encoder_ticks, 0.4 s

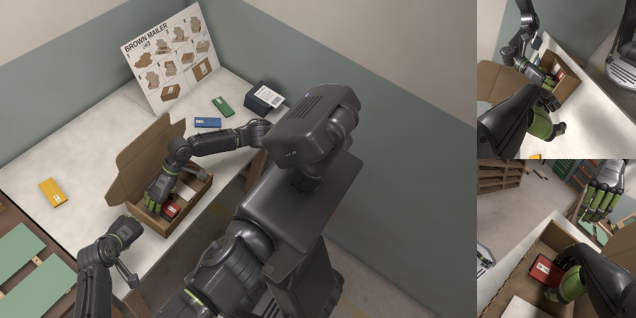R joints 41 12 -62 93 61 -68 -31, 375 93 828, 0 2 -100, -5 100 2, 48, tips 15 12 124, 21 74 126, 4 76 125, -13 76 122, -27 71 110. L joints 33 86 -54 125 100 -40 -70, 351 265 909, 33 1 -94, -1 100 1, 30, tips 15 -24 124, 21 -69 125, 4 -69 126, -13 -70 122, -28 -72 109. Torso joints 450. Base. Camera -14 417 1883, 24 -50 -83, -80 -59 13
2511,2187,1341,3107,2743,1270,1691,48,15,12,124,21,74,126,4,76,125,-13,76,122,-27,71,110,2424,3021,1428,3473,3183,1595,1247,30,15,-24,124,21,-69,125,4,-69,126,-13,-70,122,-28,-72,109,450,0,0,2048

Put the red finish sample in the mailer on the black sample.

2510,2187,1340,3106,2742,1271,1692,64,15,8,125,21,88,125,4,85,125,-13,85,122,-27,86,109,2424,3022,1428,3474,3183,1596,1247,30,15,-24,124,21,-70,125,4,-69,126,-13,-70,121,-28,-72,109,450,0,0,2048
